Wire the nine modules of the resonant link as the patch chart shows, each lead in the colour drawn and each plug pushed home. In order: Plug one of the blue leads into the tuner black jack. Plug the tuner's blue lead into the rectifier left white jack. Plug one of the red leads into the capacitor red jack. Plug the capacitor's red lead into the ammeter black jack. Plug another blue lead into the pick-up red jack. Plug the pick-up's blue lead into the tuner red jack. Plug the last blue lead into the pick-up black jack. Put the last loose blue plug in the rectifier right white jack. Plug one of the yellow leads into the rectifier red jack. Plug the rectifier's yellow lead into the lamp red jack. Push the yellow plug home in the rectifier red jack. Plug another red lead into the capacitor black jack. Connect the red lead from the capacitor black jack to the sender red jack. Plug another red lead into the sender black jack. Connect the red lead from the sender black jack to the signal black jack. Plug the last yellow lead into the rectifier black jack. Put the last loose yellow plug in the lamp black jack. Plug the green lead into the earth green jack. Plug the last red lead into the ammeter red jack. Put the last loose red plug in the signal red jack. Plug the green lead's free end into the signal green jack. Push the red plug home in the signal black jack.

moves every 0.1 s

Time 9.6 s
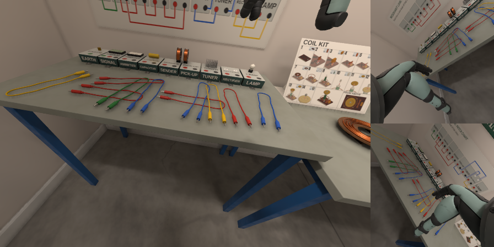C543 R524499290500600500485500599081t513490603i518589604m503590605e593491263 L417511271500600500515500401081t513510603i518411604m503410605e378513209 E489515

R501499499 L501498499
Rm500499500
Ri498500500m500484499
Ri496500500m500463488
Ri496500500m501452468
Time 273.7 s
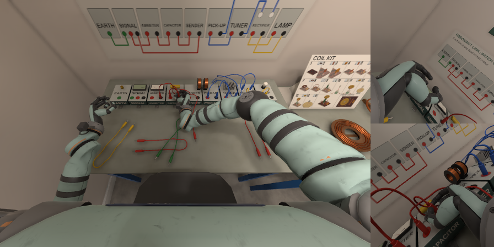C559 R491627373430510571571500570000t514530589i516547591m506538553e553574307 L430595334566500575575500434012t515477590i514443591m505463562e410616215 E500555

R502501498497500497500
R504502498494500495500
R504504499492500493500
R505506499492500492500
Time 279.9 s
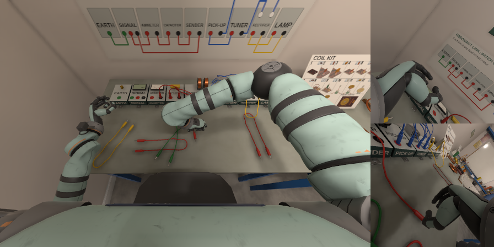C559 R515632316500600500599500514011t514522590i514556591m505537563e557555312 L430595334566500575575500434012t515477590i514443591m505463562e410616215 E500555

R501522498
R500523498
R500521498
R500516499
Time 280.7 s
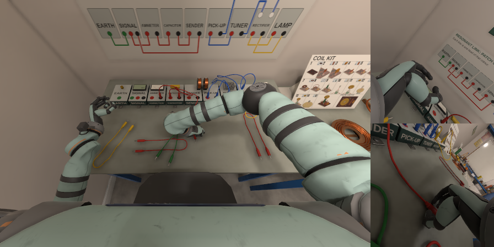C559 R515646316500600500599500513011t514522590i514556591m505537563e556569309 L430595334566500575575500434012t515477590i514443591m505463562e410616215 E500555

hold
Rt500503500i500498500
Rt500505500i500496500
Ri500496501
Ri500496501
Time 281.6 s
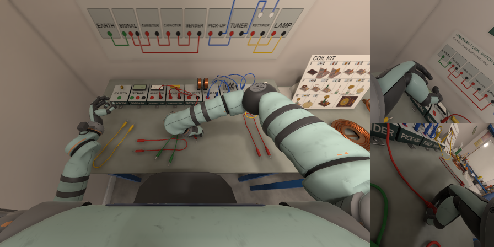C559 R515646316500600500599500514002t514528591i515549592m505537562e556569309 L430595334566500575575500434012t515477590i514443591m505463562e410616215 E500555

Rt501502498i501497498
Rt501511493i502490493m500500498
Rt503519488i504483488m500500497
Rt503520488i504483488
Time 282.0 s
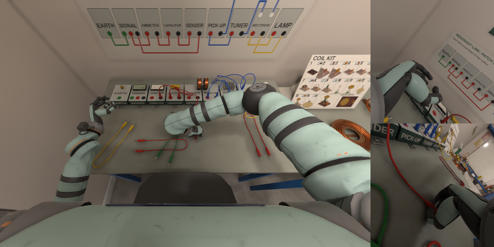C559 R515646316500600500599500514000t514530589i516547590m505537560e556569309 L430595334566500575575500434012t515477590i514443591m505463562e410616215 E500555

Ri504482488m500500497
Rt503519489
Rm500500497
hold
hold
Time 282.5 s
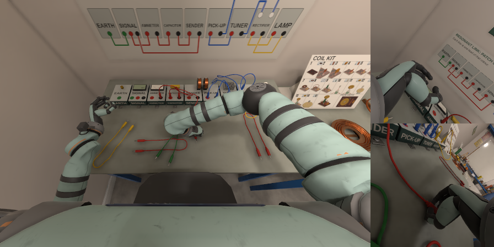C559 R515646316500600500599500514000t514530589i516547591m505537557e556569309 L430595334566500575575500434012t515477590i514443591m505463562e410616215 E500555

R501494499m500500498
R501487499
R501478500
R501470501502500501500m500500498
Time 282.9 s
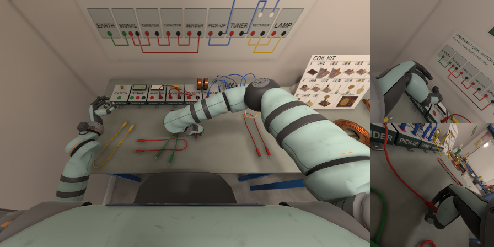C559 R515641316500600500599500514000t514530589i516547591m505537555e556564311 L430595334566500575575500434012t515477590i514443591m505463562e410616215 E500555

R500465502505498502500
R500463504508497504500
R500461507511496506500m500501499
R500460509513495507500e514474503
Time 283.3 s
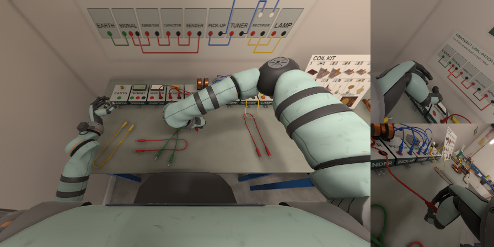C559 R515625319493599512598505518000t514530589i516547591m505537553e560551313 L430595334566500575575500434012t515477590i514443591m505463562e411616215 E500555

R500461509515494507500
R500463511516494507500
R499467514515494507500
R498473517515494508500
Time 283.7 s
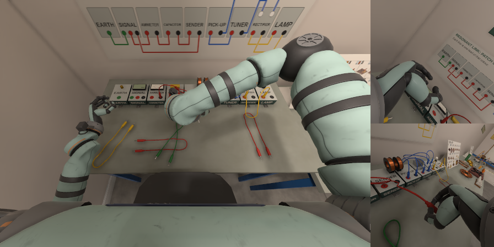C559 R514608325480592533595510529000t514530589i516547591m505538553e566540313 L430595333566500575575500434012t515477590i514443591m505463562e410616215 E500555

R498478520516494508500
R498481523516494508500
R498484524516494508500
R498488524516494508500e518518497
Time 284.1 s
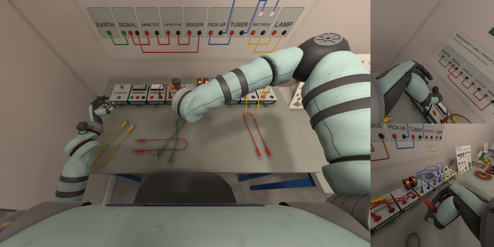C559 R512600336466579551591513540000t514530589i516547591m505538553e573541312 L430595334566500575575500434012t515477590i514443591m505463562e410616215 E500555

R498494526516494508500
R498500528517494508500
R497505529517494508500
R497509529516493508500
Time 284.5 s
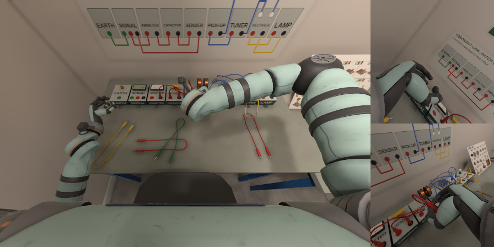C559 R510599349453560565585512551000t514530589i516547591m505538553e579551310 L430595334566500575575500434012t515477590i514443591m505463562e410616215 E500555

R497512525516493508500
R498514518517494508500
R498517508517494509500
R498520500516493508500
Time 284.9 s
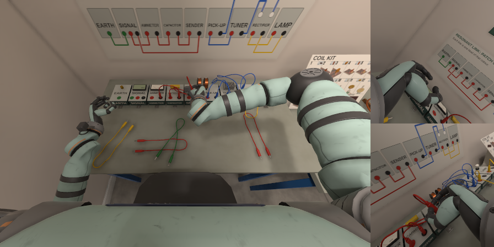C559 R508605358441537572579507561000t514530589i516547591m505538553e581559309 L430595334566500575575500434012t515477590i514443591m505463562e410616215 E500555

R499523497515494508500
R500525497513495507500
R500527500510495505500
R500528505508496504500
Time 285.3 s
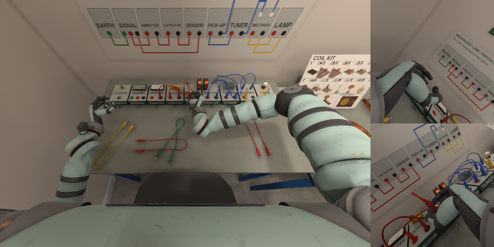C559 R507615358432517571573501569000t514530589i516547591m505538553e579570307 L430595334566500575575500434012t515477590i514443591m505463562e410616215 E500555

R500525511505498503500
R500519515503499502500
R501511518
R502504519t504520488i505480486
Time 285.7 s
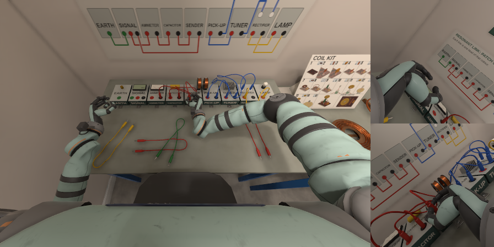C559 R507624364430510571571500571000t514530589i516547591m505538553e574575306 L430595334566500575575500434012t515477590i514443591m505463562e410616215 E500555

R501500519
R501498518
R501498513
R500498508
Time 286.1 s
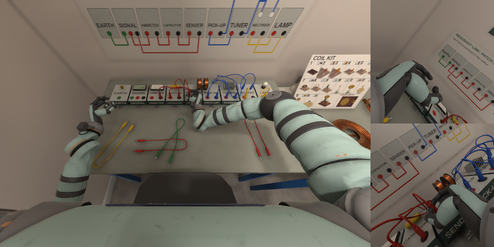C559 R507624372430510571571500570000t514530589i516547591m505538553e571574307 L430595334566500575575500434012t515477590i514443591m505463562e410616215 E500555

hold
R501498500
hold
hold
R499500499
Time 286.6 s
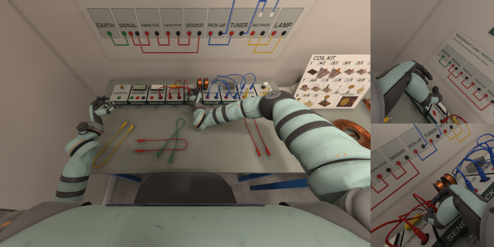C559 R507624373430510571571500570000t514530589i516547591m505538553e571574307 L430595334566500575575500434012t515477590i514443591m505463562e410616215 E500555

R497502498
R497504498
R498505498
R499504498
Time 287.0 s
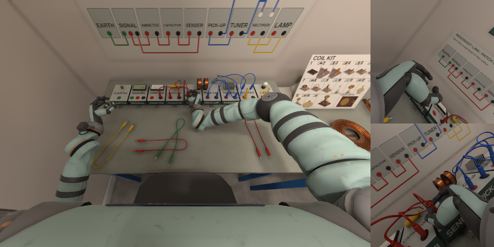C559 R506626373430510571571500570000t514530589i516547591m505538553e569576306 L430595334566500575575500434012t515477590i514443591m505463562e410616215 E500555

R500503499
hold
R501501499
hold
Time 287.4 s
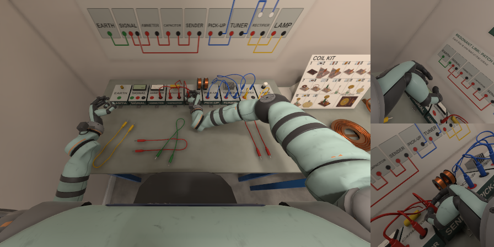C559 R505627373430510571571500570000t514530589i516546591m505538553e568576306 L430595334566500575575500434012t515477590i514443591m505463562e410616216 E500555

hold
R502502499497500498500
R503503498495500495500
R504504498493500492500
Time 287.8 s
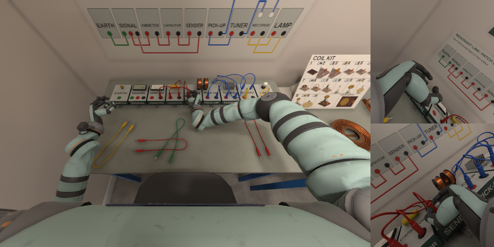C559 R506628373431515570571500570000t515530589i516546591m505538553e569575307 L430595334566500575575500434012t515477590i514443591m505463562e410616216 E500555

R505506499492500492500
R504508499494500495500
R502508499497500498500
R501510498498500499500
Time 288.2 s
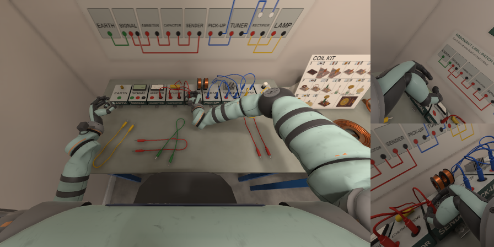C559 R507630373432526569571499570000t517530589i516547591m505538553e569572308 L430595334566500575575500434012t515477590i514443591m505463562e410616216 E500555

R501512498
R501511499
R501509499
hold
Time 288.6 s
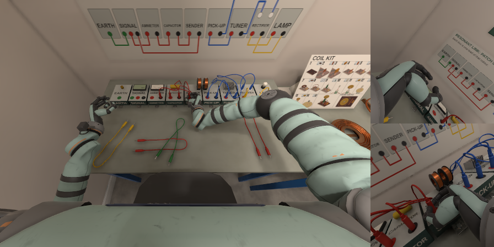C559 R507633374432527569571499570000t518530589i515547592m505538553e568574308 L430595334566500575575501434012t515477590i514443591m505463562e410616216 E500555

hold
hold
R502502499
R502500499t500516491i504484489
R502500499t500506498i501494497
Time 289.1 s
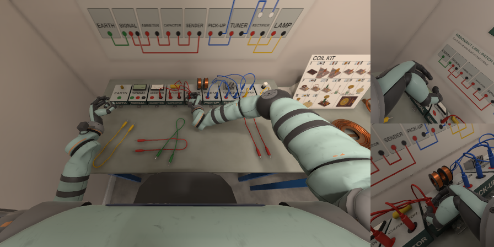C559 R507633373432528568571499570000t518530589i515547592m505538553e569573308 L430595334566500575575500434012t515477590i514443591m505463562e410616216 E500555

Rt500499500i500499500
Rt500499500i500501500
R501500499t500499499i500502499
Rt500498499i500502499
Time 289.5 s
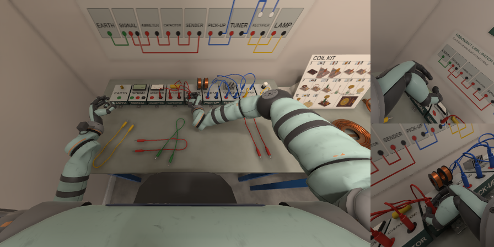C559 R507633373432528568571500570003t518528590i515549592m505538553e569573308 L430595334566500575575500434012t515477590i514443591m505463562e410616216 E500555

Rt499495500i499507499m500500501
Rt497492502i499508500m500500504
Rt497495501i499506500m500499505
Rt498499501m500499509
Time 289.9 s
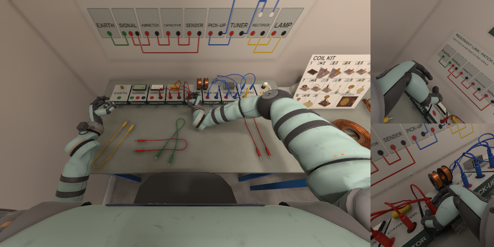C559 R507633373432528568571500570012t516522590i514555592m505537555e569573307 L430595334566500575575500434012t515477590i514443591m505463562e410616215 E500555

R501499499m500500508
R504498497m500501507
R507496494t499501500m500501506e505495501
R510493489
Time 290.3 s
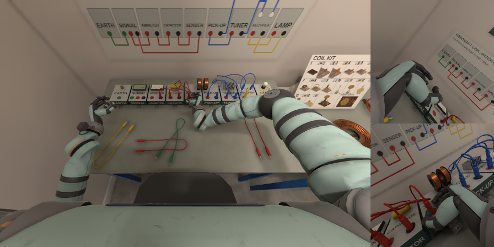C559 R508633372433528568571500570012t515522591i514557592m505537564e570572308 L430595334566500575575500434012t515477590i514443591m505463562e410616215 E500555

R514489485m501500500
R515485480m500500499
R513480477m500500498
R511476475m500500498
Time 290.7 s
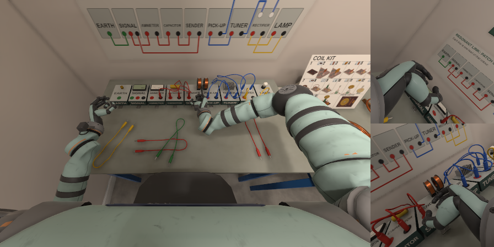C559 R514627363433528568571500570012t514523590i514557592m505537565e579568307 L430595334566500575575500434012t515477590i514443591m505463562e410616215 E500555

R509473474
R507469474m500500498
R505466475
R504463477
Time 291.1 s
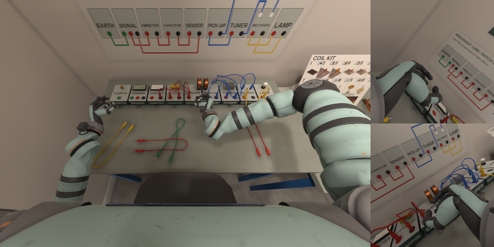C559 R518614352433528568571500570012t514523590i514557592m505537563e589562305 L430595334566500575575500434012t515477590i514443591m505463562e410616215 E500555

R502459480
R501458483
R500461486e509482499
R500471490e505485500
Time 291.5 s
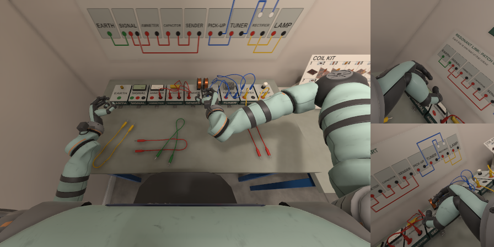C559 R518597345432528568571500570012t514523590i514557592m505537562e595555304 L430595334566500575575500434012t515477590i514443591m505463562e410616215 E500555

R500481493
R500490496
hold
R500498499
hold
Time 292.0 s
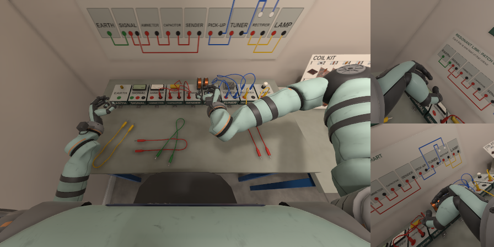C559 R518592343432527568571500570012t514523590i514557592m505537562e596552304 L430595334566500575575500434012t515477590i514443591m505463562e410616215 E500555

R501499499
R507503500498502499500
R522511500493507495500
R543523497486513490500
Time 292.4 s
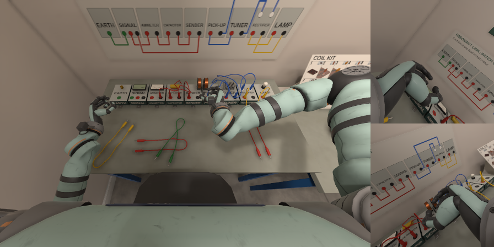C559 R523595343437533570574501567012t514523590i514557592m505537562e598552303 L430595334566500575575500434012t515477590i514443591m505463562e410616215 E500555

R563534490478518486500e530502481
R577540478471521483500e536502474
R585542462465523481500e539502468
R585538447461522481500e538498464
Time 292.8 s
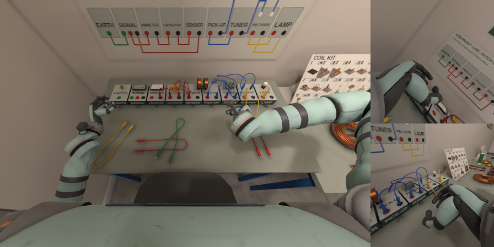C559 R560615330475578557593503537012t514523590i514557592m505537562e613553291 L430595334566500575575500434012t515477590i514443591m505463562e410616215 E500555

R577530436460519483500e534494463
R564520431462516487500e528492464
R549511435466513490500e521491470
R533504448472510493500e514494478
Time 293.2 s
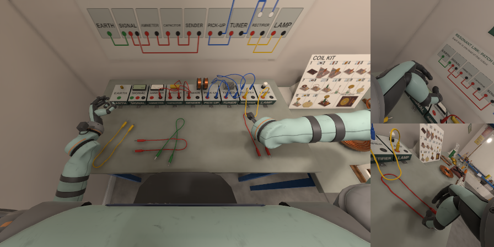C559 R586624301497599512599501515012t514523590i514557592m505537562e626549275 L430595334566500575575501434012t515477590i514443591m505463562e410616216 E500555

R519500467482506496500
R508499484491503498500
hold
hold
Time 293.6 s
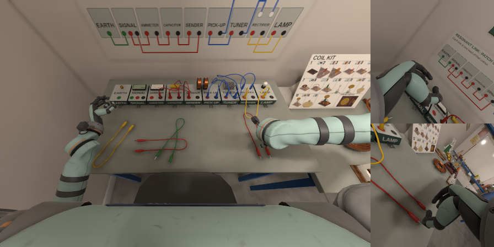C559 R589624294500600500599500510012t514523590i514557592m505537562e628548272 L430595334566500575575500434012t515477590i514443591m505463562e410616216 E500555

hold
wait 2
R499498499
hold
R499499499
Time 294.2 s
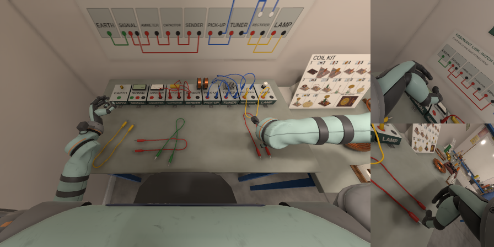C559 R589624294500600500599500510012t514523590i514557592m505537562e628548272 L430595334566500575575500434012t515477590i514443591m505463562e410616216 E500555

hold
hold
R500505499
R500513499
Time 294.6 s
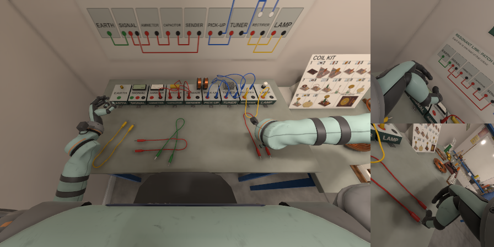C559 R589626294500600500599500510012t514523590i514557592m505537562e627549272 L430595334566500575575500434012t515477590i514443591m505463562e410616216 E500555

R499520499500501500500
R499526499
R499528499501501500500
R499525498501501500500
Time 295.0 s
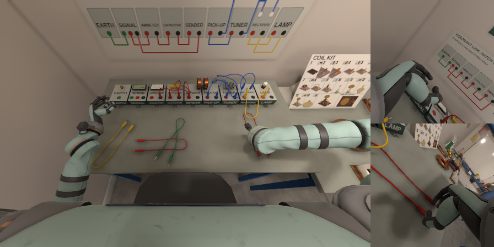C559 R589638294500600500600500509012t514523590i514557592m505537562e626557274 L430595334566500575575500434012t515477590i514443591m505463562e410616216 E500555

R500520498
R500515499
R500510499
R499506499
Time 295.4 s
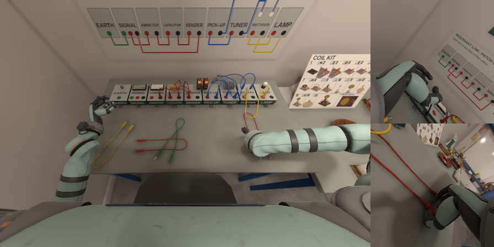C559 R588645294500600500600500509012t514523590i514557592m505537562e624563275 L430595334566500575575500434012t515477590i514443591m505463562e410616216 E500555

R500502499
hold
R500499499
Rt500502500i500498500
Rt500504500i500495500
hold
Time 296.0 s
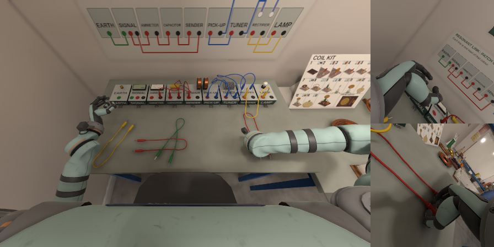C559 R589645294500600500600500509009t514524591i515555591m505537562e624563275 L430595334566500575575500434012t515477590i514443591m505463562e410616216 E500555

Rt500503500i500496501
Ri500496501
Rt500502500i500495500
Rt500502500i500495500
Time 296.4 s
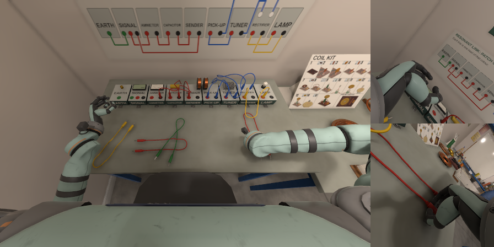C559 R589645294500600500600500509004t514527591i515550592m505537562e624563275 L430595334566500575575500434012t515477590i514443591m505463562e410616216 E500555

Rt500502500i500497500
Rt501506496i501493496m500500499
Rt502514491i503487491m500500497
Rt503520486i505481485
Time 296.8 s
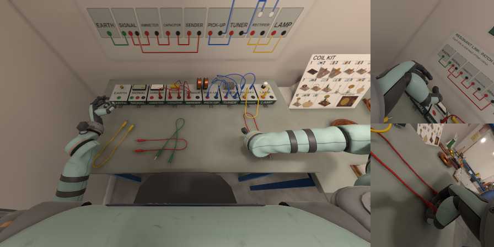C559 R589646294500600500600500509000t515529589i516547591m505537561e624563275 L430595334566500575575500434012t515477590i514443591m505463562e410616216 E500555

R500499499500501500500t503518489i504483487m500500497
Rt503519489i504481487m500500497
Rt503518490
Rm500500497
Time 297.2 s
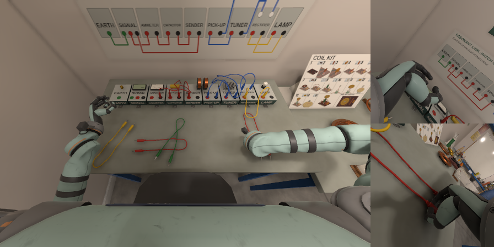C559 R589646294500600500600500508000t515530589i516547591m505537557e624564275 L430595334566500575575500434012t515477590i514443591m505463562e410616216 E500555

R500498500
R499494500
R499488499i504481486m500500498
R500479500
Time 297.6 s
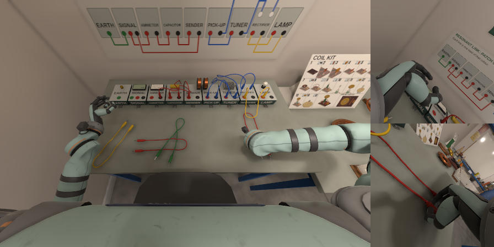C559 R588643294500600500600500508000t515530589i516547591m505537555e624562275 L430595334566500575575500434012t515477590i514443591m505463562e410616216 E500555

R499472501501500500500
R497467507504500500500m500501498
R494464513507500501500
R492463521511500501500
